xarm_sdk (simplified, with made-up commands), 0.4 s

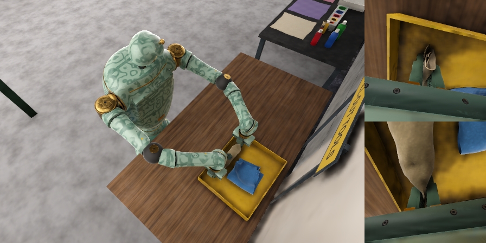R 617 -78 19, 0 0 -100, 100 -4 0, 7. L 628 167 19, -1 -1 -100, 100 -4 -1, 9. Base. Camera 769 -437 1106, -39 39 -83, 76 65 -5
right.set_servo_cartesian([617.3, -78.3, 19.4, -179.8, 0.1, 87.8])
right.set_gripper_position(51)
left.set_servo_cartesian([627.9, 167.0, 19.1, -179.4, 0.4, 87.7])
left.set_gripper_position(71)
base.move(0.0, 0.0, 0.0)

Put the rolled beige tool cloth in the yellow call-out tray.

right.set_servo_cartesian([616.9, -76.2, 20.6, -179.9, -0.4, 87.8])
right.set_gripper_position(337)
left.set_servo_cartesian([627.2, 164.9, 19.1, -179.5, 0.8, 87.6])
left.set_gripper_position(341)
base.move(0.0, -0.1, 0.0)
